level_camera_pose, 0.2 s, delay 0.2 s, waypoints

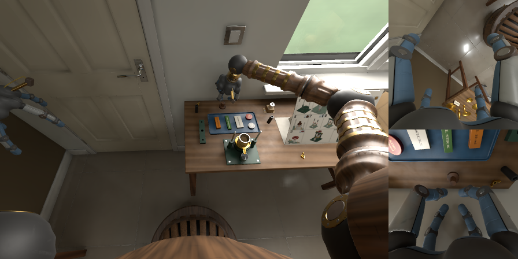R 186 736 715, -2 95 30, -74 -22 64, 45, tips 0 -33 179, 31 0 179, 0 32 179, -32 0 179. L -630 540 362, 0 100 0, 100 0 5, 195, tips 0 110 179, 110 0 179, 0 -110 179, -110 0 179. Base. Camera 855, 0 84 54, 100 0 0
R546684429498595530426478564045t500500500i500500500m500500500r500500500 L343635341500600500600500505195t500500500i500500500m500500500r500500500 B500500500

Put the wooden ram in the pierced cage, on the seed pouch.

R546686429498595531426478564045m500501500 B500501500
